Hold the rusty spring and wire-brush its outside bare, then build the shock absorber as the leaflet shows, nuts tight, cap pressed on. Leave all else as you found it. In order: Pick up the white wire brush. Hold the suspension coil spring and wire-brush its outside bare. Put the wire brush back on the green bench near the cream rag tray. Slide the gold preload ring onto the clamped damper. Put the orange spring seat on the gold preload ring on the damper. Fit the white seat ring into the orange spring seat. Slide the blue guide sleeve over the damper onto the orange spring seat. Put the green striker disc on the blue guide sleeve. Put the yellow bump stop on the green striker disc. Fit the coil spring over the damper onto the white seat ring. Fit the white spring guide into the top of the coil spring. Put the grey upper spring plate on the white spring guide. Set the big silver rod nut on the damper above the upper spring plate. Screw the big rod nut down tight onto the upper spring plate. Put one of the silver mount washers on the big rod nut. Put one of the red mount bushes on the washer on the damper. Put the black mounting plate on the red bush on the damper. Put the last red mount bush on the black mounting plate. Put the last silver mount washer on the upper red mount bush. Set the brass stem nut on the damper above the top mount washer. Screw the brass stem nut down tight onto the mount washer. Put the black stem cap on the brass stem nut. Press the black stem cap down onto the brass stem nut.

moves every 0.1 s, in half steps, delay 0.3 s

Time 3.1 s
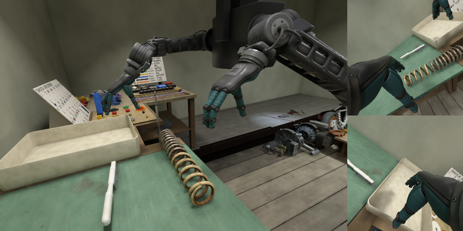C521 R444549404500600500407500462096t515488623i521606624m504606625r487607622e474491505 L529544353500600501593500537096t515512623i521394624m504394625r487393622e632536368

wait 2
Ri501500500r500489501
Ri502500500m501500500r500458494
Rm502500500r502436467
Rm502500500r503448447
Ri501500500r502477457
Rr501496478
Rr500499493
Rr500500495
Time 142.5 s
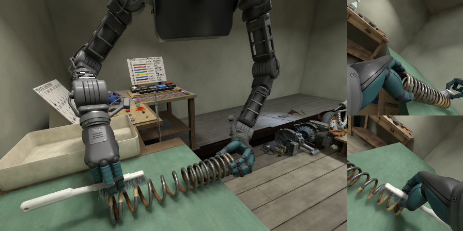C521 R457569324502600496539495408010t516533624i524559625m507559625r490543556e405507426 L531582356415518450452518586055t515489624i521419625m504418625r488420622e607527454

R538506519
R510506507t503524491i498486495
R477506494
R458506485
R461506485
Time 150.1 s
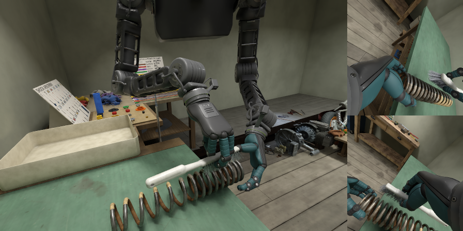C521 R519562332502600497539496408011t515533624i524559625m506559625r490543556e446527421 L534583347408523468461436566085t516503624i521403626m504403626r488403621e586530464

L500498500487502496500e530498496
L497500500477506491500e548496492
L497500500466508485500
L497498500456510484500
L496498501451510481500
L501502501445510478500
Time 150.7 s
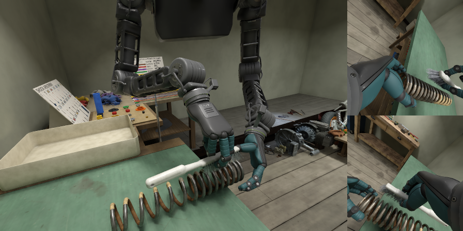C521 R519562332502600497539496408011t515533624i524559625m506559625r490543556e446527421 L534583347408524467460447575085t515503624i521404626m504403626r488403621e596529463

L500502503439512475500
L503500503434514475500
L493498507434516475500
L491498506439514478500
L493498504449510482500
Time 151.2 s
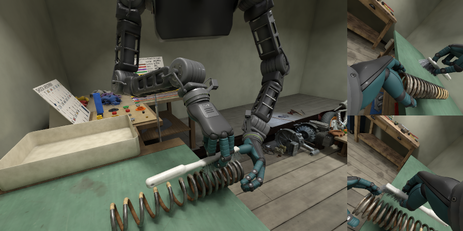C521 R520562332502600496539496408011t515533624i524559625m506559625r490543556e446527421 L534583348410525464463499593085t516503624i521404626m504403626r488403621e615523443

L494498503462508487500
L497498500476506490500
L500500500487504496500
hold
L499500501499500499500
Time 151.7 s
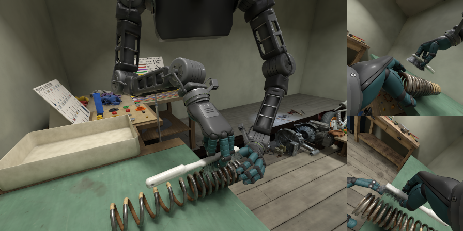C521 R519562332502600497539496408011t515533624i524559625m506559625r490543556e446527421 L533583349411523462476548585085t516503624i521404626m504403626r488403621e609523435

hold
hold
R503498494t502521492 L506502500
R503498489t502519493i498488495 L508504500t499494500i500505500m500505500r500506500
R504498487500498500500i498489496m500493497 Lt499488500i500511500m500511500r500512500
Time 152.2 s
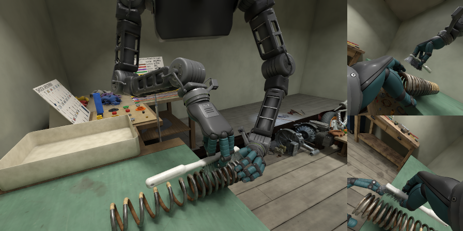C521 R519562332502600497539496408011t515533624i524559625m506559625r490543556e446527421 L533583349411523462478552583085t516503624i521404626m504403626r488403621e609523435

R506498489t502518494 L503500500t500488500m500511500r500512500
Rt502517494 Lt500488500i500510500m500511500r500512500
Ri498490496 L500500500501498501500t500501500i500510500m500511500r500510500
L500498497503498503500t500498500i500499500m500499499r500502500
R499498499 L501498496507500504500t500491500i500499500m500499499
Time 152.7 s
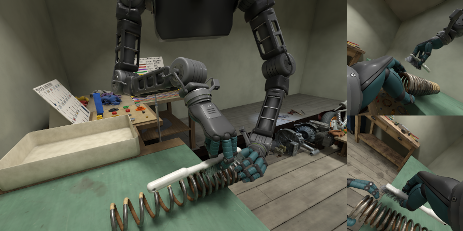C521 R520561330502600497540496408011t515533624i524559625m506559625r490543556e447527418 L534583349411523462478552583064t515493624i521414626m504413626r488414621e609523435

Rm500494497 L503500494514502506500t501482499i500501500m500499499
Rt502517495 L504498490521500507500t501482499i500506500m500502500
L506496489523500509500t501482498i500510499m500507499r500503500
L504496490523500509500i500511499m500510499
L503496492518500507500
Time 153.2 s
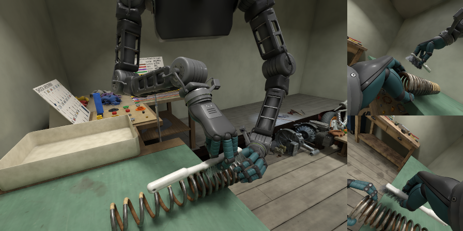C521 R520561330502600497540496408011t515533624i523559625m506559625r490543556e447526418 L534583348410523464476544587058t515489624i521417626m504415625r488418621e611522435

L501498496511500506500
Lt502483498i500508499r500503500
hold
hold
R503506511t503524491i498487495m499490496
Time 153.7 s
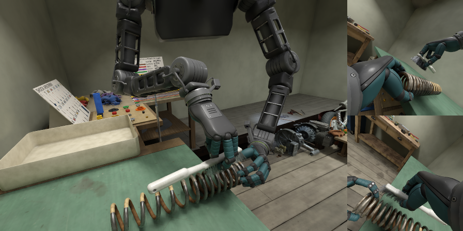C521 R520561330502600497540496408011t515533624i523558625m506559625r490543556e447526418 L535583347408522466473528592055t515488624i521420625m503416626r487419622e614521435

R504514527499502501500t503526489m499489495
R507524544t504527489i498485494m499488495
R508532551500504500500
R505534537
R507528518t503525490i496486495m500489495
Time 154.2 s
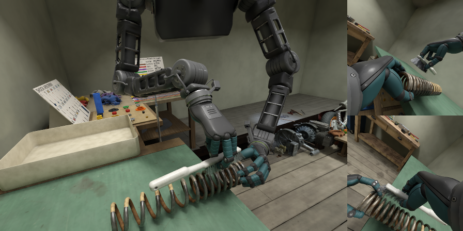C521 R521564335501600496539496408010t515533624i524558625m506559625r490543556e447527423 L535583347408522466473528592055t515488624i521420625m503417626r487419622e614521435

R520516509t503524491i496487495m500490495 Lt500483498m501508498r501504499
R537508515t503522492e518504499
R546506522t504521492i498488495m499491496e517502492
R542506520t504521493i498488496e516502493
R510506507
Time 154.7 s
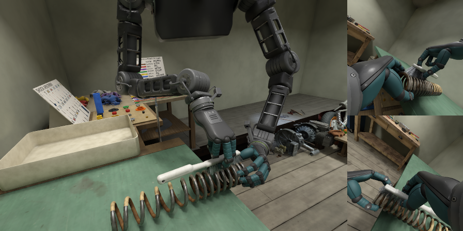C521 R526569341501600496537496407010t514533624i523558625m507559625r490543556e449529427 L535583347408522466473528592055t515488624i521420625m504417625r487420621e614521435

R472506491t504522492
R434506475
R408506464t502520493i498487495
R397508461 L501500499
R396506459
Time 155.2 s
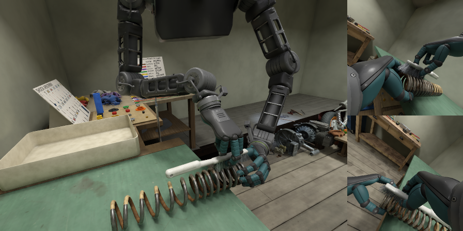C521 R527569342502600496538496407011t516533624i523559626m506559625r490543556e449528426 L535583347408522467473528592055t514488624i522421625m504417625r487420621e614521435

R396506459
R396506459
R397506461
R397506461e435466488
R396506459
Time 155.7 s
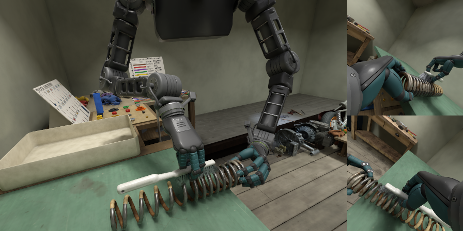C521 R498569330502600496538496407011t516533624i524559626m506559625r490543556e429523424 L535583346408522467473528592054t514488624i522421625m504417625r487420621e614521435

R396506459
R397504461
R401504462
R420504469
R448504481 Lt502483498i498506500m500509498r501503500
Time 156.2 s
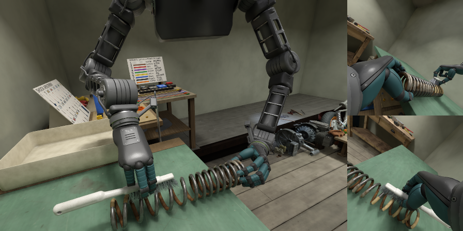C521 R472569319501600496538496408011t516533624i524559626m506559625r490543556e414513420 L535582346408522467473528592054t514488624i522421625m504417625r487420621e614521435

R487504496
R520504509
R539504517
R538504519
R508504506
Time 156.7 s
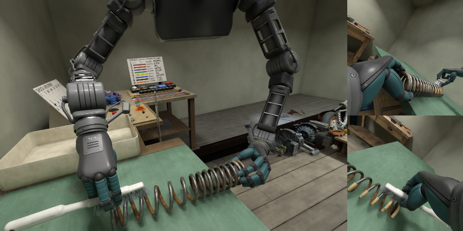C521 R463569316501600496538496407011t515533624i524559626m506559625r490543556e410510419 L535582346408522467474528592054t515488624i521421625m504417625r488420621e614521435

R476504493
R458504485
R461502485
R489502497
R521504510
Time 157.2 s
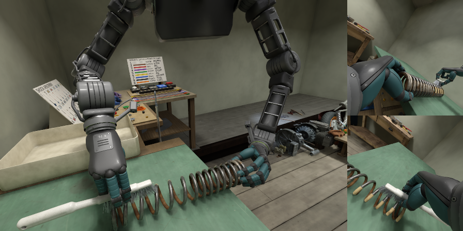C521 R463569316501600496538496407011t515533624i524559626m506559625r490543556e410510419 L535582347408522467474528592054t515488624i521421625m504417625r488420621e614521435

R539504517
R538502516
R507502504
R476502493
R458502485
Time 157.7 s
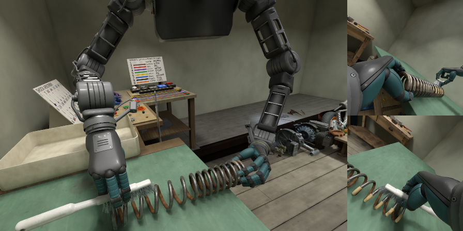C521 R467569317501600496538496407011t515533624i524559626m506560625r490543556e412512420 L535582347408522467474528592054t515488624i521421625m504417625r488420621e614521435

R461502485
R492502497
R527502510
R565504526
R589504536
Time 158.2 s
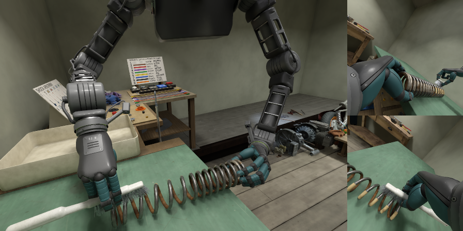C521 R461570315501600496538496407011t515533624i524559626m506560625r490543556e410510419 L535582346408522467474528592054t515488624i521421625m504417625r488420621e614521435

R597504542
R599504544
R600504542
R600504542
R600504542
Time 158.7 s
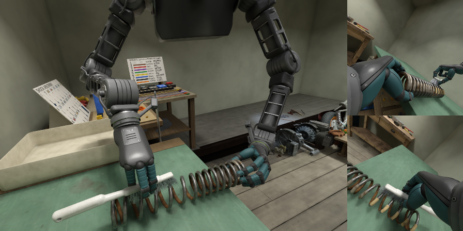C521 R483570324501600496538496407011t514533624i524559626m506560625r490543556e420517422 L535582347408522467474528592054t515488624i521421625m504417625r488420621e614521435

R600506542
R601506544
R601504544
R599506544
R596506541e561514505
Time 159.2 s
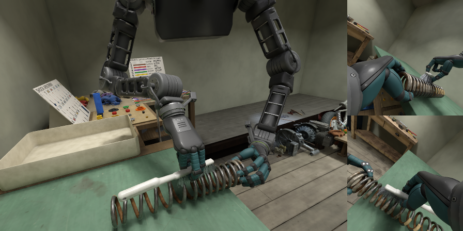C521 R509569334501600496538496407011t514533624i524559626m506560625r490543556e436525424 L535582347408522467474528592054t515488624i521421625m504417625r488420621e614521435

R577506533t505520493i498487495e541506496
R549506522e524502493
R506506506
R472506491 L500500500
R452506483
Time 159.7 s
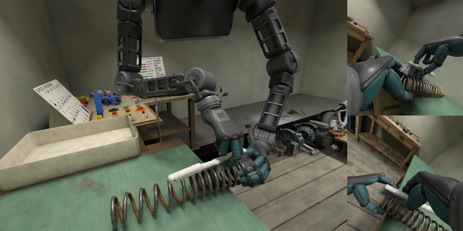C521 R531569343501600496537496407011t514533624i524559626m506560625r490543556e449528424 L535582347408522467474528592054t515488624i521421625m504417625r488420621e614521435

R451504481
R465494487
R480480486
R490468470
R493464453
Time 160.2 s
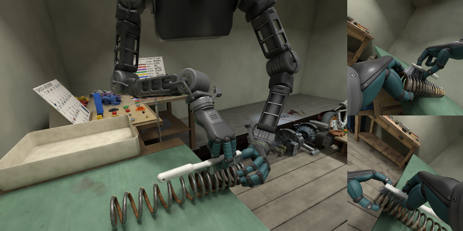C521 R522569340501600496538496407011t516533624i524559626m506559625r490543556e443527424 L535582347408522467474528592054t515488624i521421626m504417625r488420621e614521435

R495472452
R498482463
R500492480t503519494
hold
hold
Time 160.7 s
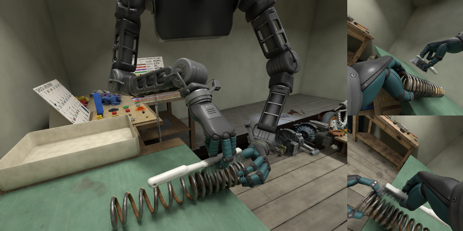C521 R520562330501600496538496407011t516533624i524559626m506559625r490543556e444526416 L535582347408522467474528592054t515488624i521421626m504417625r488420621e614521435

Ri497488495m500493497
R500498497t503519494i497489496
R501500493500504500500t502518494m500494498 L500500497504500501500
R503500489500508500500 L503500494513500504500
R506500486500508500500i499489496 L504500490521500507500
